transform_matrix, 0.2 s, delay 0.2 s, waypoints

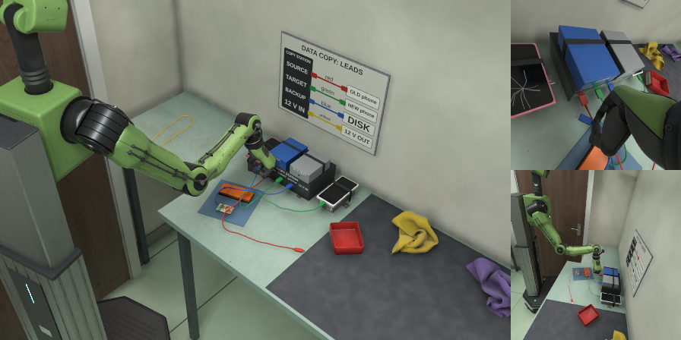R 557 -337 59, -15 32 -94, 31 -88 -35, 0, tips 17 38 107, 19 52 108, 7 43 69, -10 41 61. Base. Camera -711 -1028 1305, 67 37 -65, 49 -87 1
matrix: 0.937 0.312 -0.155 0.557 0.346 -0.883 0.316 -0.337 -0.038 -0.349 -0.936 0.059; gripper: 0.000; thumb: 0.017 0.038 0.107; index: 0.019 0.052 0.108; middle: 0.007 0.043 0.069; ring: -0.010 0.041 0.061
base: 0.000 0.000 0.000

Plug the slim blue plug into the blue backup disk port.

matrix: 0.999 -0.029 0.018 0.562 -0.034 -0.938 0.344 -0.359 0.007 -0.344 -0.939 0.073; thumb: 0.018 0.051 0.100; index: 0.021 0.042 0.102; middle: 0.007 0.044 0.068
base: 0.000 0.000 -0.001
